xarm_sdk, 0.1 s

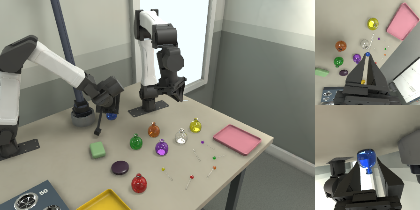R 48 113 32, -64 49 -59, -61 -79 0, 48. L 304 297 171, 22 10 -97, 86 44 24, 11. Camera 966 -212 637, -73 45 -51, 53 85 0
right.set_servo_cartesian([47.8, 113.3, 31.8, 179.7, 54.0, -37.9])
right.set_gripper_position(539)
left.set_servo_cartesian([304.2, 297.5, 170.7, 166.0, 0.8, 116.8])
left.set_gripper_position(119)

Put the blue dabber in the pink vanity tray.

right.set_servo_cartesian([47.9, 113.4, 31.8, 179.6, 54.0, -38.0])
right.set_gripper_position(526)
left.set_servo_cartesian([339.5, 328.4, 158.4, 168.1, -2.9, 111.4])
left.set_gripper_position(85)
